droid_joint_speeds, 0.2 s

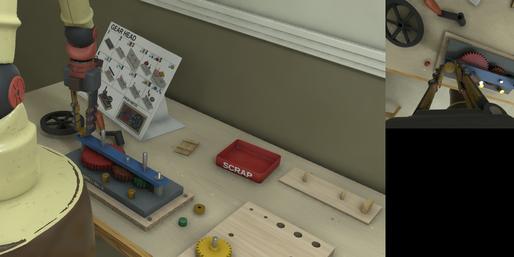R joints -25 17 40 97 0 26 -168, 482 216 128, 0 0 -100, 24 -97 0, 30. Torso joints 382. Base. Camera -412 -665 823, 76 44 -48, 54 -84 8

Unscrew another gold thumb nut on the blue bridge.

[0.00, 0.00, 0.00, 0.01, 0.00, 0.00, 0.04, 0.66, 0.000, 0.000, 0.000, 0.00]
